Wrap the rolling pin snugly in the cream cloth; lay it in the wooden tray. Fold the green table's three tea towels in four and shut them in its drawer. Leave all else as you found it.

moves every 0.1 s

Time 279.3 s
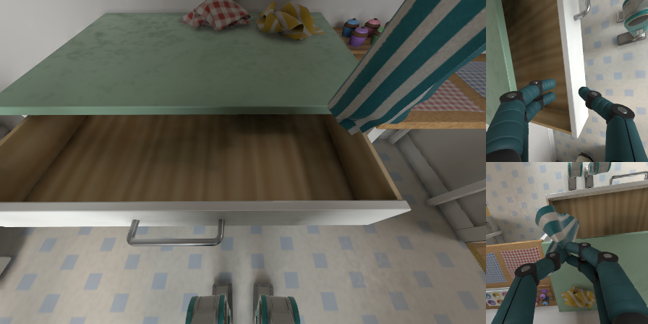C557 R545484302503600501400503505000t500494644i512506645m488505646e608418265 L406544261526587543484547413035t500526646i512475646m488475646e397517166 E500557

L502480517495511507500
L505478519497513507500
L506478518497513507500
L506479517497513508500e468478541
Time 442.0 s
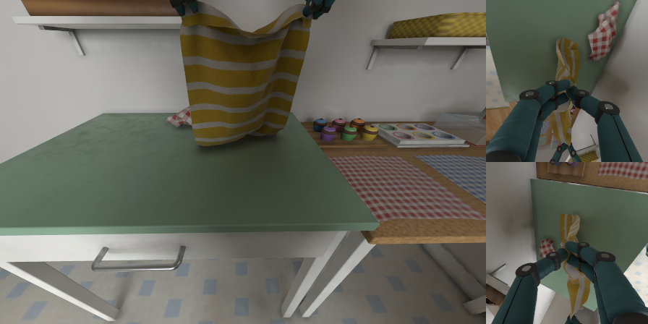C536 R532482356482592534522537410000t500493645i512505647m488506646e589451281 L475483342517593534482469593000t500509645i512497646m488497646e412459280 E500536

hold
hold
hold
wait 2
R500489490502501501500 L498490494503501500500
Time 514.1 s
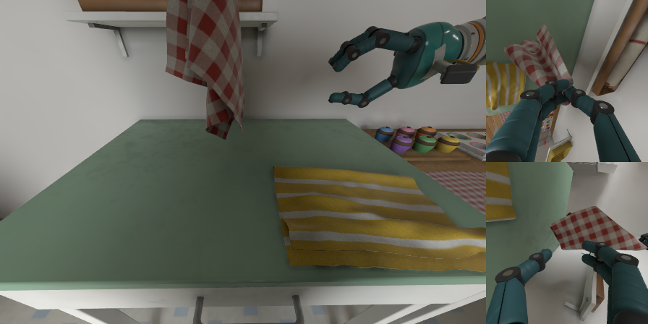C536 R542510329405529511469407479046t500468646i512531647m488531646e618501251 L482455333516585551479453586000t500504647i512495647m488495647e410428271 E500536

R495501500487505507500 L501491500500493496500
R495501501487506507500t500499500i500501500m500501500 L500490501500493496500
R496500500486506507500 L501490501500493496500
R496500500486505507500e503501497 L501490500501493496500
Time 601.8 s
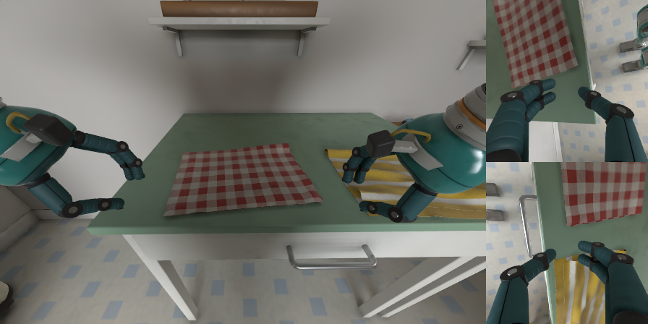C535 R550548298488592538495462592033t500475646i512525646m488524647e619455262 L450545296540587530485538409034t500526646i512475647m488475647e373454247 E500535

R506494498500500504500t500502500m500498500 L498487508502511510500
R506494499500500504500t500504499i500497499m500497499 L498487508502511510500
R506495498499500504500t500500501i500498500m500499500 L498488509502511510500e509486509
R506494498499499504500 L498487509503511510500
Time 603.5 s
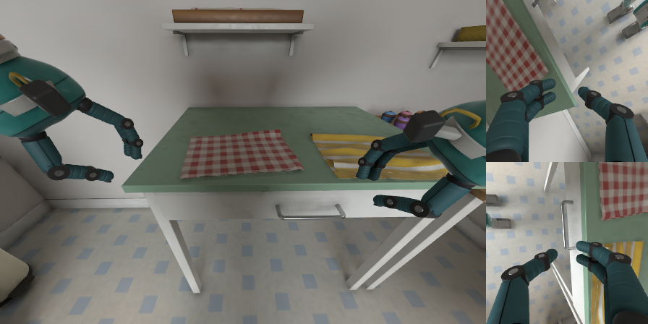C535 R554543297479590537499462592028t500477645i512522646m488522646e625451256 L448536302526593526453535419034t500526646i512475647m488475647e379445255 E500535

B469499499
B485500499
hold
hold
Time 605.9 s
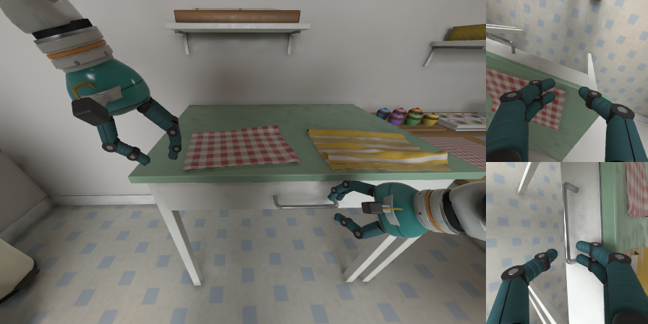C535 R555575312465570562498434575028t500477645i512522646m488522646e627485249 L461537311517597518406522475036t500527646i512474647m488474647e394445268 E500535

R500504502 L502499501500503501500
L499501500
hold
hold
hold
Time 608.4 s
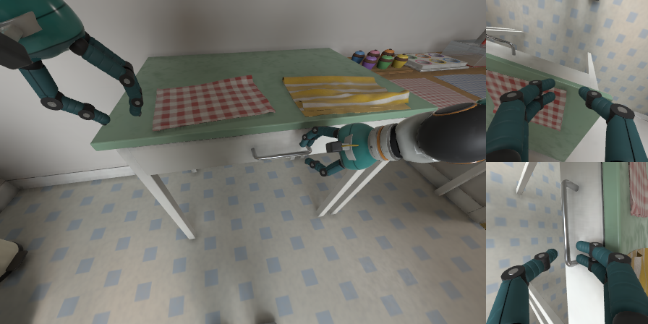C549 R541572324456570556487433573028t500477645i512522646m488522646e621483271 L449532307514597520410521462036t500527646i512474647m488474647e390440255 E491549

R494509508
R494509508
R494509508
R494510508
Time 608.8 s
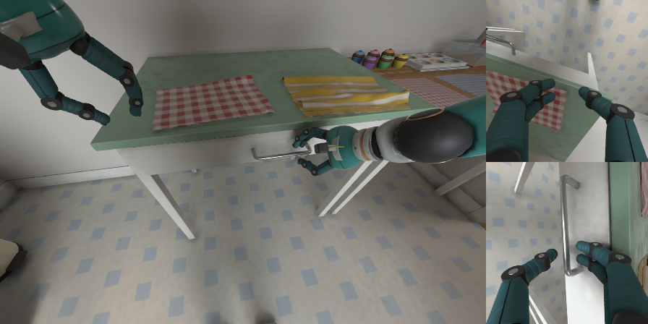C549 R538576327456570556487433573028t500477645i512522646m488522646e617486273 L449532307514597520410521462036t500527646i512474647m488474647e390440255 E491549

R495510508
R494509507
R494508507
R496505504
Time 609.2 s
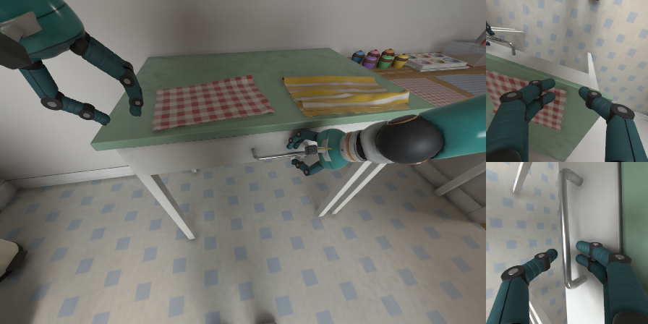C549 R535580330455570556487433573027t500477645i512522646m488520646e613490275 L449532307514597520410521462036t500527646i512474647m488474647e390440255 E491549

hold
Rm500504501
hold
R500501502500500500500t500503500i500497500m500499501
Rt500504500i500496500m500497500
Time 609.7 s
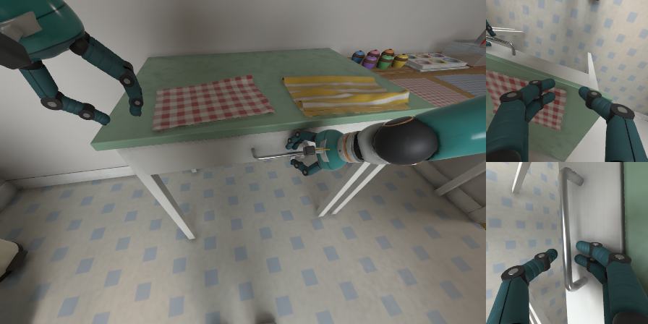C549 R535580330456569557488433573026t500477645i512521646m488519646e613491274 L449532307514597520410521462036t500527646i512474647m488474647e390440255 E491549

Ri500496500
Rt500504500i500496500m500496500
Rt500504500i500496500
Rt500504501i500496501m500497501
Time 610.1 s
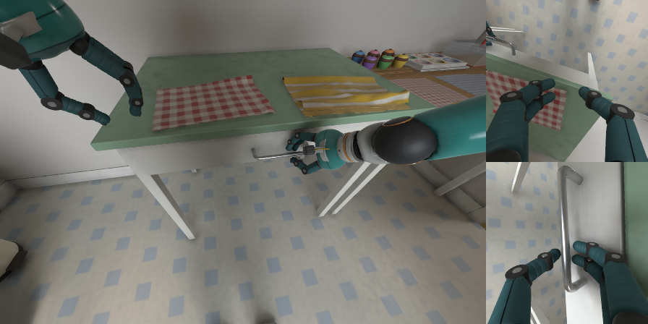C549 R535580331456570557488433573016t500482645i512516646m488514646e613491275 L449532307514597520410521462036t500527646i512474647m488474647e390440255 E491549

R500500500t500504500i500496500m500496500
Rt500505500i500495500m500496500
Rt500505500i500494500m500495500
Rt500505500i500495500m500496500
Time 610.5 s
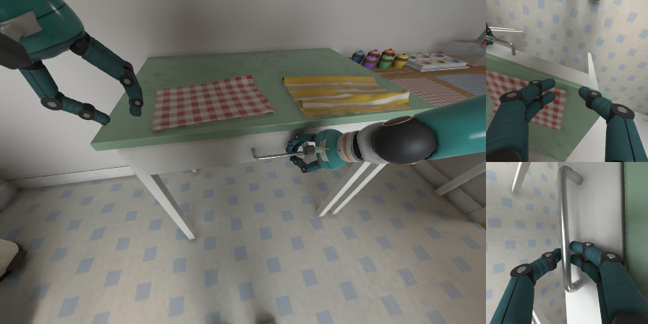C549 R535580331456570556488433573006t500488645i512511647m488510646e613491275 L449532307514597520410521462036t500527646i512474647m488474647e390440255 E491549

Rt500505500i500495500m500495500
Rt500505500i500495500m500495500
Rt500502499i500498499m500499499
Rt500509496i500492497m500493497
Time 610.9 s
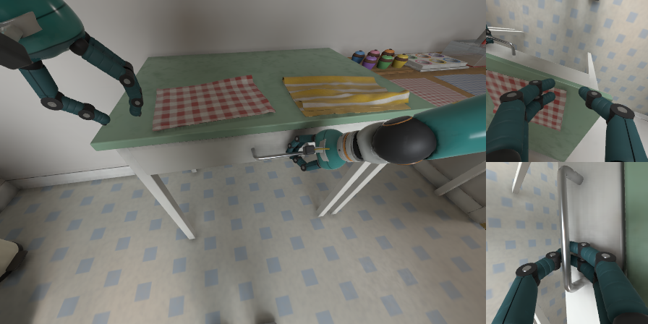C549 R535580331456570556488433573000t500493645i512506647m488505646e613491275 L449532307514597520410521462036t500527646i512474647m488474647e390440255 E491549

Rt500516492i500487494m500488494
Rt500518491i500486494m500487494
Rt500516491
Rt500516491i500487494m500489495
Ri500487493m500489494
Rt500517490m500488494
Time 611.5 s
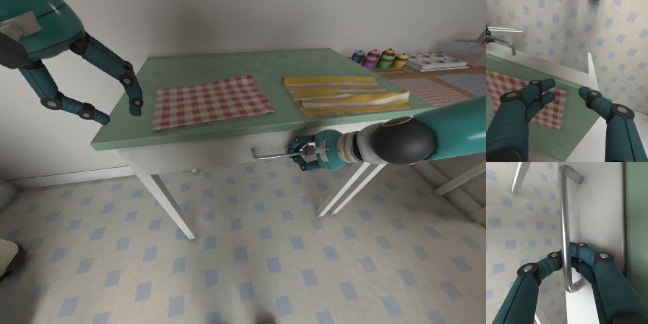C549 R535581331456570556488433573000t500496644i512502645m488501645e613491275 L449532307514597520410521462036t500527646i512474647m488474647e390440255 E491549

Ri500487493
Rt500518490
Ri500486493m500488494
Rt500518489
hold
hold
R500498499m500488493
hold
Ri500486492
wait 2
R501498496
R501498493
R501498490e504497499
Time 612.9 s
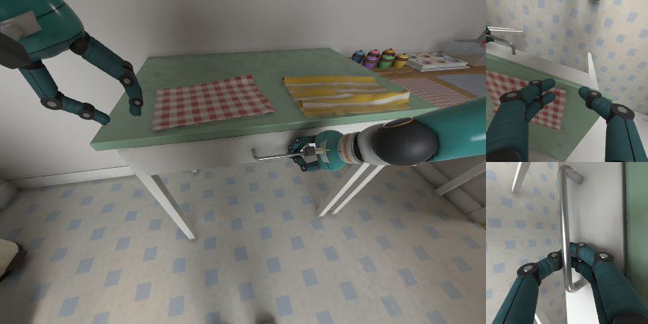C549 R535580330456570557488433573000t500496644i512502645m488501644e614491274 L449532307514597520410521462036t500527646i512474647m488474647e390440254 E491549

R502498489e504497499
R502498489
R502498488
R503498481
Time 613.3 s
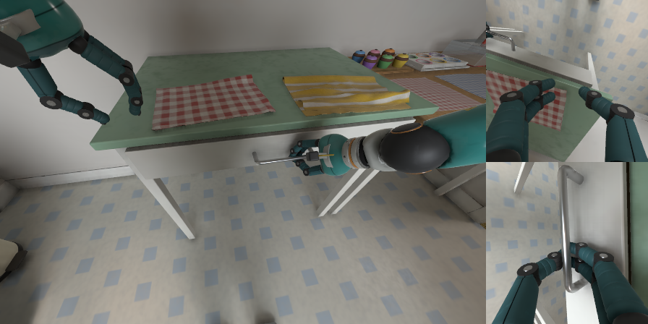C549 R536580326456570557488433573000t500496644i512502645m488501644e615491273 L449532307514597520410521462036t500527646i512474647m488474647e390439255 E491549

R504498472 L500500499
R505498467m500488494
R505498466e512500486
R504498467e511500486
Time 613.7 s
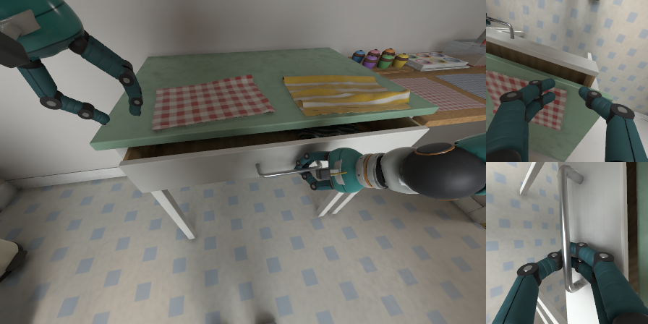C549 R538580314456570557488433573000t500496644i512502645m488501645e620492267 L449532307514597520410521462036t500527646i512474647m488474647e390440255 E491549

R504499467e511501485
R504499466e511502485
R504498465e511502485
R504498465e510502485
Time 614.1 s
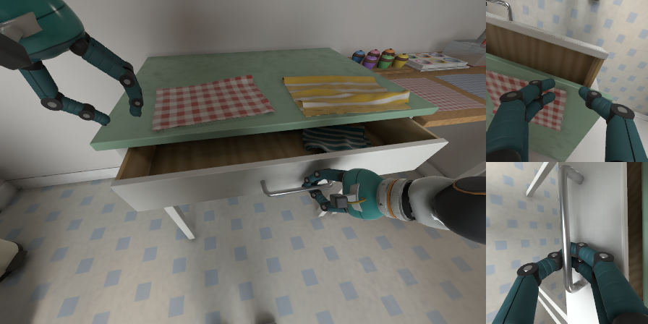C549 R540580301456569557488433573000t500496644i512502645m488501645e624493261 L449533307514597520410521462036t500527646i512474647m488474647e390440255 E491549

R504499466
R503499466
R503498466t500518489
R503498466
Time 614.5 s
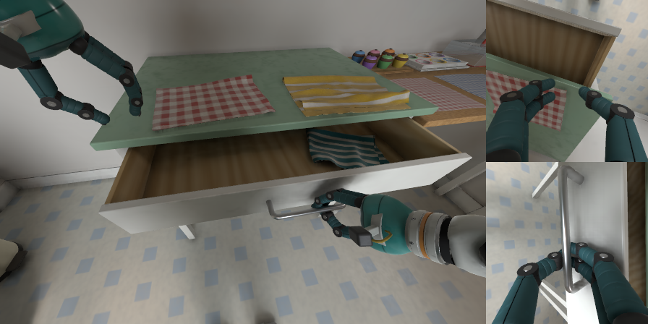C549 R543580288456569557488433573000t500496644i512502645m488501645e628495254 L449532307514597520410521462036t500527646i512474647m488474647e390440255 E491549

R503499466e507502485
R503499465e506502486
R502498467
R501498478
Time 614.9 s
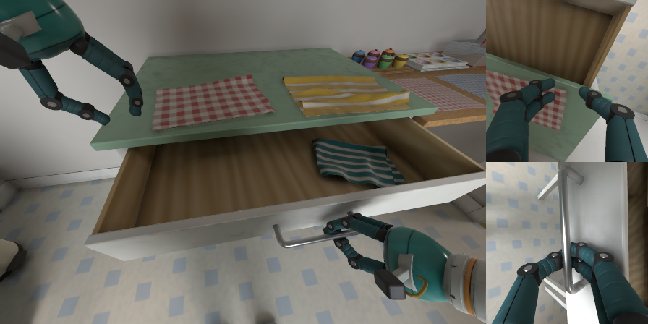C549 R545580277456569557488433573000t500496644i512502645m488501645e631496247 L449532307514597520410521462036t500527646i512474647m488474647e390440255 E491549

R499498490
hold
hold
R499498493
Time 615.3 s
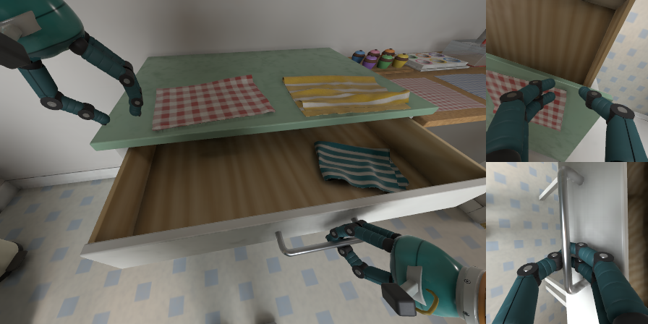C549 R545580274456569557488432573000t500496644i512502645m488501645e631496246 L449532307514597520410521462036t500527646i512474647m488474647e390440255 E491549

R500498489
R500498487
R500498488
R499498491
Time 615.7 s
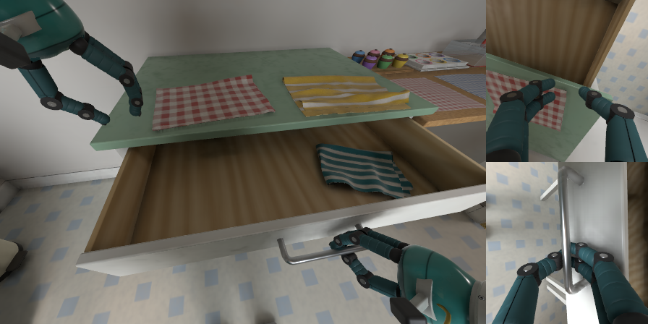C549 R546580270456569557488433573000t500496644i512502645m488501645e632496244 L449532307514597520410521462036t500527646i512474647m488474647e390440255 E491549

hold
hold
hold
R499498493
R499498489
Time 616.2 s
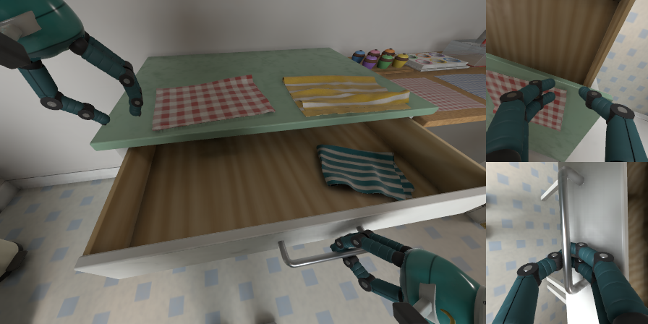C549 R546580269456569557488433573000t500496644i512502645m488501645e632497244 L449532307514597520410521462036t500527646i512474647m488474647e390440254 E491549

R500498487
R500498487
hold
hold
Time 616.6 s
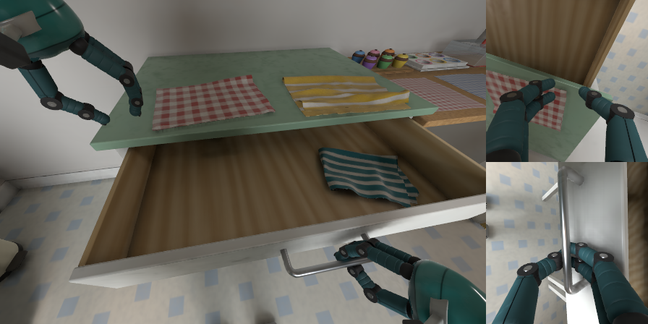C549 R546580266456569557488432573000t500496644i512502645m488501645e633497242 L449532307514597520410521462036t500527646i512474647m488474647e390440255 E491549

R498498496
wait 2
R499498492
R499498489
R500498487
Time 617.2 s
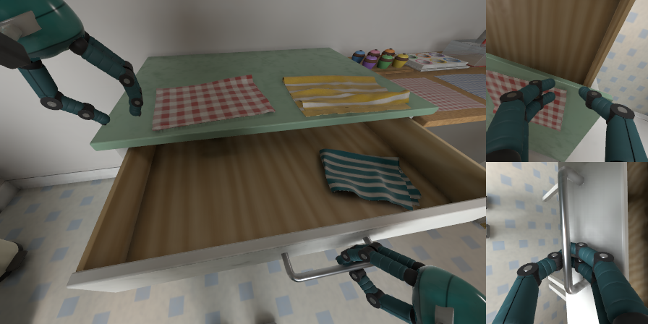C549 R547580264456569557488432573000t500496644i512502645m488501645e633497241 L449532307514597520410521462036t500527646i512474647m488474647e390440255 E491549

R500498487
hold
R498498494
Re499499503
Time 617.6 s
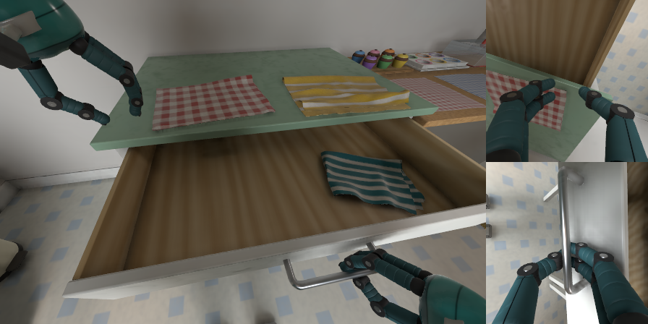C549 R547581262456569557488432573000t500497644i512502645m488501645e634497239 L449532307514597520410521462036t500527646i512474647m488474647e390440255 E491549

hold
hold
R499498493
R499498490
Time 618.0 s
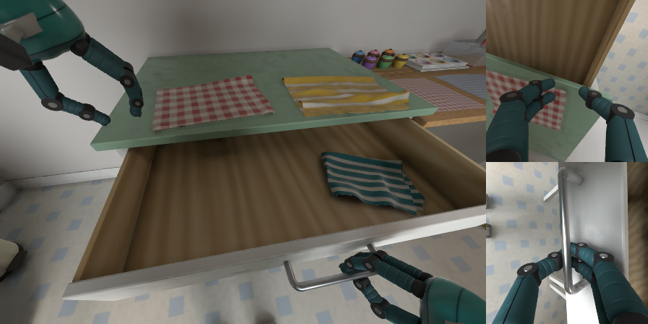C549 R547581261456569557488432573000t500497644i512502645m488501645e633497240 L449533307514597520410521462036t500527646i512474647m488474647e390440254 E491549

R499498488
R499498488
R499498491
hold
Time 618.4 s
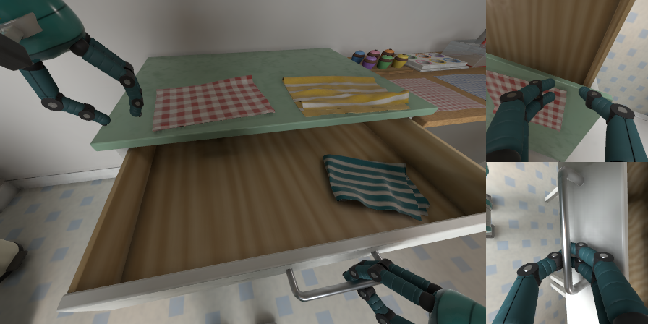C549 R548581259456569557488432573000t500496644i512502645m488501645e634498238 L449533307514597520410521462036t500527646i512474647m488474647e390440255 E491549

hold
Rt500513493i500491495m500492496
Rt500503499i500499499m500500499
Rt500493501i500507501m500508501
Rt500493501i500508501m500509501
Rt500494501
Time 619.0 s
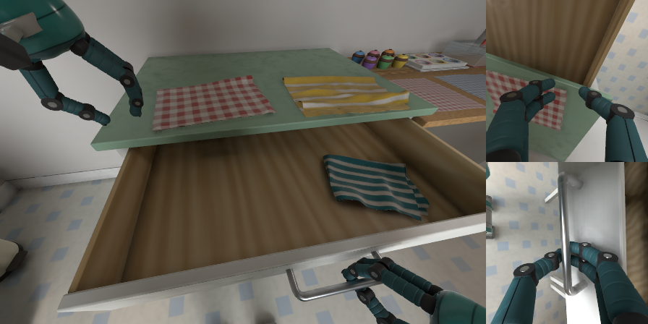C549 R547580258455569557488433573001t500490645i512508646m488508646e634498238 L449533307514597520410521462036t500527646i512474647m488474647e390440255 E491549

R501501498m500504501
Rt500495500i500505500m500505501
Rt500496500
hold
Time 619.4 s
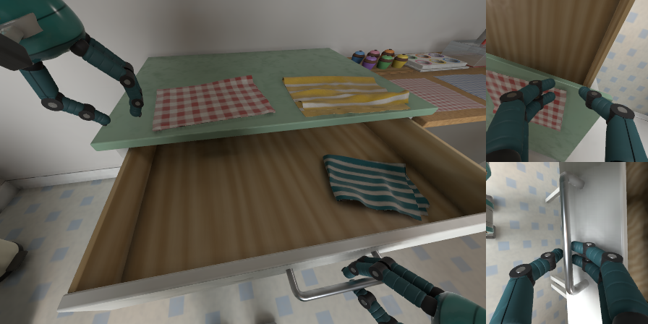C549 R547580258456569557488433573011t500485645i512514646m488513647e634498238 L449533307514597520410521462036t500527646i512474647m488474647e390440255 E491549

hold
Rt500497500i500503500m500504500
Rt500497500
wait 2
Rt500496500i500504500m500503500
Rm500503500
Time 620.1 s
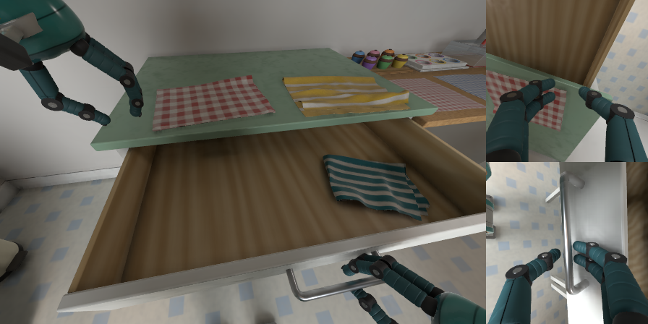C549 R547580258456570557488433573019t500482645i512517646m488517647e634498238 L449533307514597520410521462036t500527646i512474647m488474647e390440255 E491549

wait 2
Rt500497500i500504500m500504500
Ri500503500
hold
Rm500503500
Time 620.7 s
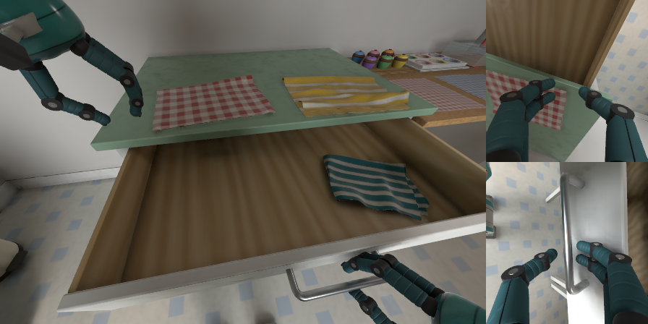C549 R547580258456570557488433573029t500476645i512523646m488521646e634498238 L449533307514597520410521462036t500527646i512474647m488474647e390440255 E491549

R500499500
R503495497m500503500
R505492494
R506491492
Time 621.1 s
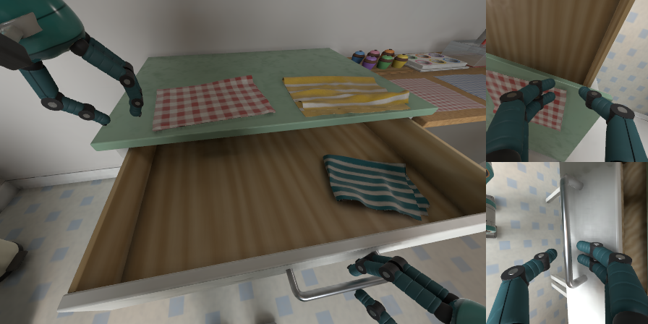C549 R549578256456570557488433573030t500476645i512523646m488524646e635496237 L449533307514597520410521462036t500527646i512474647m488474647e390440255 E491549

R506490491m500499500
R506489492m500499500
R508490493500499500500
R517488499498497500500
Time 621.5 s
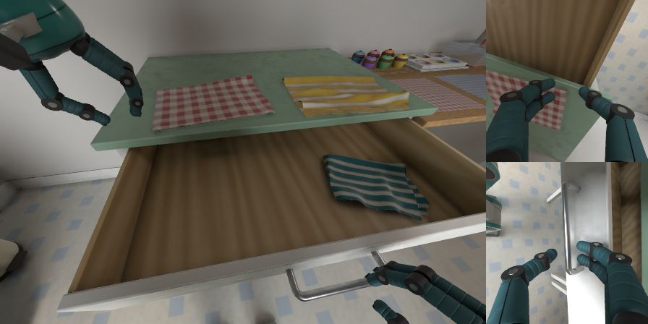C549 R553573253455570556487433573030t500476645i512523646m488523646e638491234 L449533307514597520410521462036t500527646i512474647m488474647e390440255 E491549

R527485506496494500500
R531484510496493500500e511446505
R531484510496493500500e507447503
R531485510495493500500
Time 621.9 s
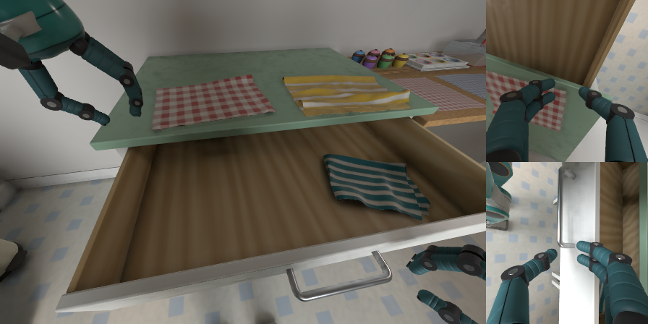C549 R566566257450573546479438576030t500476645i512523646m488523646e643469236 L449532307514597520410521462036t500527646i512474647m488474647e390440255 E491549

R531484510495493500500
R531484509496494500500
R528485510496493499500
R515486515497491496500
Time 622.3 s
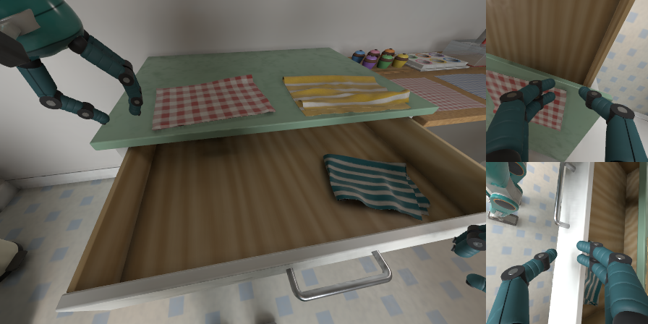C549 R578559261447577536469444577030t500476645i512523646m488523646e642449233 L449532307514597520410521462036t500527646i512474647m488474647e390439255 E491549

R501487519500490493500t500499500i500501500
R494490516501492494500
R495493511501494496500
R496494508500495497500
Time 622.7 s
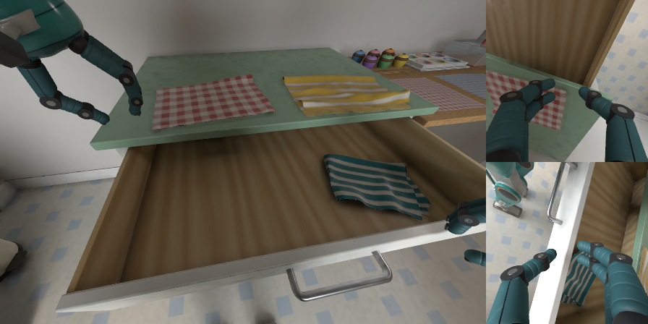C549 R577555267450581530456446572031t500475645i512523646m488523646e641444234 L449532307514597520410521462036t500527646i512474647m488474647e390439255 E491549

R497495508500496497500
R496495508501496497500
R496495509501496497500
R497495510501496497500
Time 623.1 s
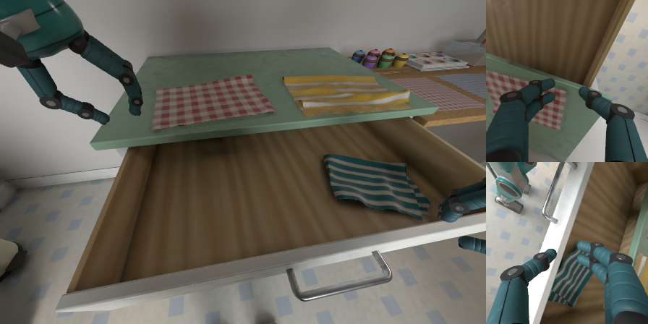C549 R575553271452583528450447568031t500475645i512524646m488523646e641443235 L449532307514597520410521462036t500527646i512474647m488474647e390439255 E491549

R497494509501495497500
R497494508500495497500
R497495508500496497500
R496495509501495496500m500501500
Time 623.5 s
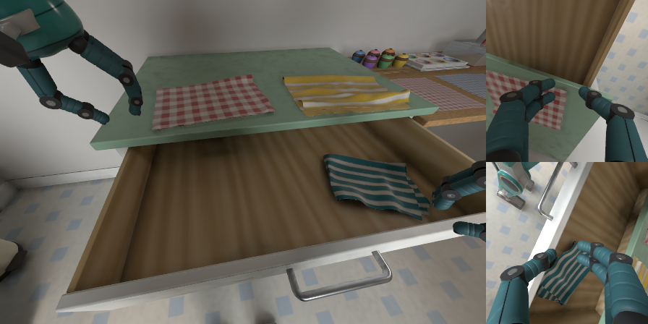C549 R574551274454585525442450564031t500475645i512524646m488523646e640442236 L449532307514597520410521462036t500527646i512474647m488474647e390439255 E491549

R494491514501492494500
R492488520501489492500
R491486522501488492500
R490487521501488492500e495501517
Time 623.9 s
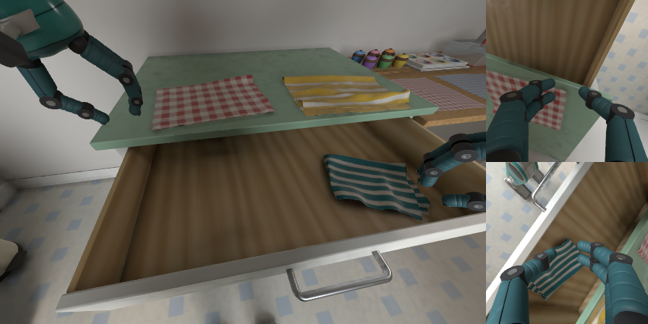C549 R570546282460589520428456553031t500475645i512524646m488524646e640443239 L449532307514597520410521462036t500527646i512474647m488474647e390439255 E491549

R488489521501487491500
R484491522502486491500
R483493521502487492500
R483494521502487492500
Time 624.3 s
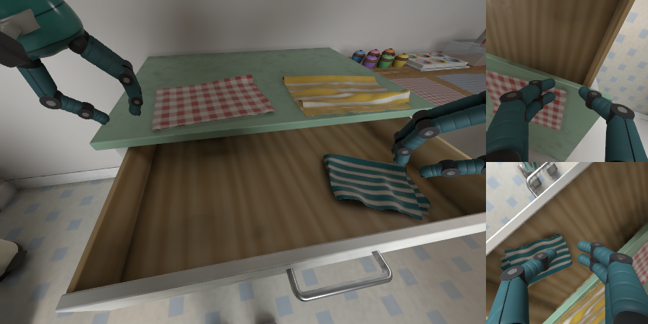C549 R564542291468594515413465536031t500475645i512524646m488524646e636445250 L449532307514597520410521462036t500527646i512474647m488474647e390439255 E491549

R483495521502487492500
R482495521502487492500
R482494521502487492500
R483493520502487492500e480500529
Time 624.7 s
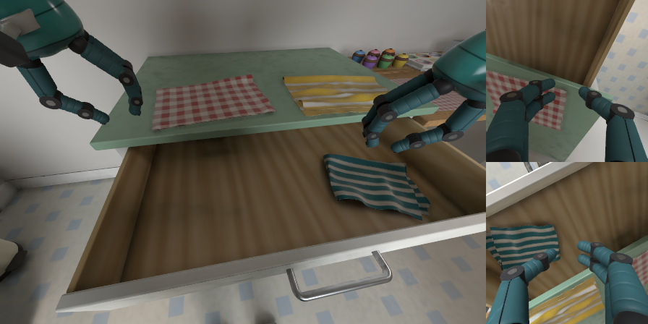C549 R556540300477597512404476516031t500475645i512524646m488524646e630447263 L449532307514597520410521462036t500527646i512474647m488474647e390439255 E491549

R483494520503486492500
R482494521503486492500
R482495520502487492500
R484494519502488492500
